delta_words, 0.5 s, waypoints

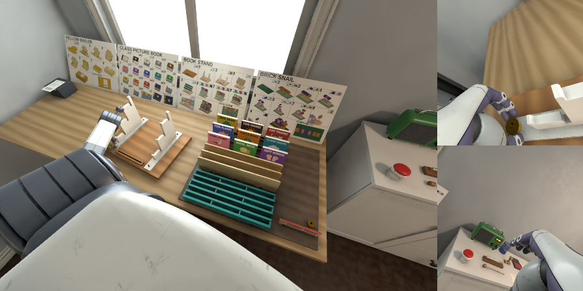R 594 373 47, 32 85 42, 50 -53 68, 96, tips 15 -12 123, 21 106 124, 4 106 125, -13 107 122, -28 104 102. L -536 699 539, 0 100 0, 99 0 -11, 26, tips 17 -25 124, 24 -66 125, 7 -67 125, -10 -41 58, -22 -41 53. Base. Head 37 52. Camera 751, 0 79 61, 100 0 0

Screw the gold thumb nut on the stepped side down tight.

R right 0 tipaway 0t500500500i500500500m500500500r500500500l500500500 L away 1 ccw 8 close 21t500484497i499505499m499506499r500500504l501502503 B500500500
